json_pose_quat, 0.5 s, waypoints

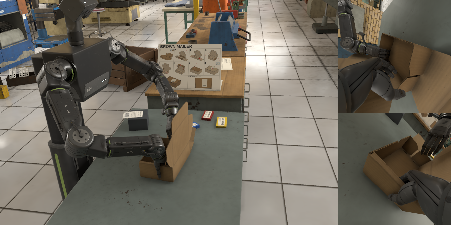R 462 -107 29, 2 -19 -98, -13 97 -19, 4, tips 12 31 105, 18 48 105, 6 47 103, -10 49 102, -23 52 92. L 456 125 83, 50 2 -87, 8 99 7, 42, tips 13 -10 104, 18 -68 106, 4 -63 105, -10 -64 102, -25 -67 93. Base. Camera 1020 -1177 900, -38 82 -43, 92 39 -6
{"right": {"position": [0.462, -0.107, 0.029], "rotation": [0.006, -0.066, 0.993, -0.094], "gripper": 0.004, "thumb": [0.012, 0.031, 0.105], "index": [0.018, 0.048, 0.105], "middle": [0.006, 0.047, 0.103], "ring": [-0.010, 0.049, 0.102], "little": [-0.023, 0.052, 0.092]}, "left": {"position": [0.456, 0.125, 0.083], "rotation": [0.256, 0.049, 0.965, 0.025], "gripper": 0.042, "thumb": [0.013, -0.010, 0.104], "index": [0.018, -0.068, 0.106], "middle": [0.004, -0.063, 0.105], "ring": [-0.010, -0.064, 0.102], "little": [-0.025, -0.067, 0.093]}, "base": [0.000, 0.000, 0.000]}

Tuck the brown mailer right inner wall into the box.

{"right": {"rotation": [0.007, -0.066, 0.993, -0.094], "gripper": 0.000, "thumb": [0.015, 0.058, 0.092], "index": [0.017, 0.039, 0.102], "middle": [0.004, 0.033, 0.095], "little": [-0.023, 0.053, 0.092]}, "left": {"position": [0.426, 0.211, 0.125], "rotation": [0.159, -0.090, 0.983, 0.014], "gripper": 0.081, "thumb": [0.013, 0.010, 0.103], "index": [0.018, -0.089, 0.105], "middle": [0.004, -0.089, 0.106], "ring": [-0.010, -0.090, 0.102], "little": [-0.024, -0.088, 0.086]}}
